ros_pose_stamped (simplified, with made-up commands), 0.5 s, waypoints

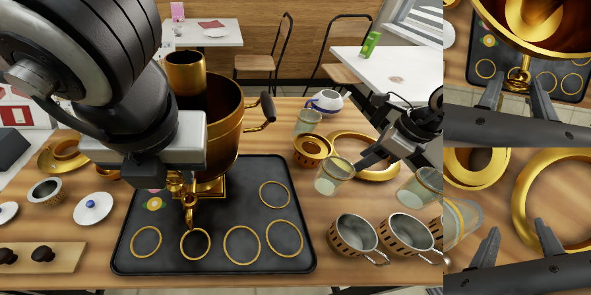R 439 -361 65, 17 19 -97, 71 -70 -1, 52. L 288 72 209, 25 1 -97, -1 -100 -1, 39. Base. Head 0 46. Camera 121 -1 441, 69 0 -72, 0 -100 0
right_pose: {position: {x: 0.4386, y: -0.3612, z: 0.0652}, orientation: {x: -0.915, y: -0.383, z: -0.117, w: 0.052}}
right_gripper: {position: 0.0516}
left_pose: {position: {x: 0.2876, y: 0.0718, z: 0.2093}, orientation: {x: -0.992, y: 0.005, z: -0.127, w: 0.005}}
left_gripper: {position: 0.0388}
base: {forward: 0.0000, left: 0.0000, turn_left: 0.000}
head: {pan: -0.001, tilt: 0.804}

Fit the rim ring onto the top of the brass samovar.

right_pose: {position: {x: 0.4388, y: -0.3610, z: 0.0655}, orientation: {x: -0.914, y: -0.383, z: -0.121, w: 0.051}}
left_pose: {position: {x: 0.2876, y: 0.0558, z: 0.2023}, orientation: {x: -0.991, y: -0.003, z: -0.130, w: 0.000}}
left_gripper: {position: 0.0286}
base: {forward: 0.0003, left: 0.0000, turn_left: 0.001}
